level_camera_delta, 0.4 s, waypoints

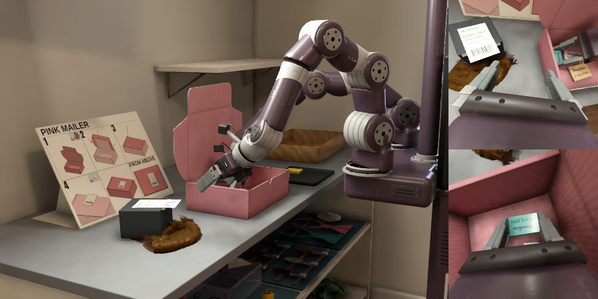R -20 480 1646, -39 73 -56, -82 0 57, 59. L -23 374 1455, -55 64 53, 69 0 72, 94. Base. Camera 1303, 0 19 98, 100 0 0

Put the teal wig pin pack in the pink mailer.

R500500500500500499510 L500500500500500500500
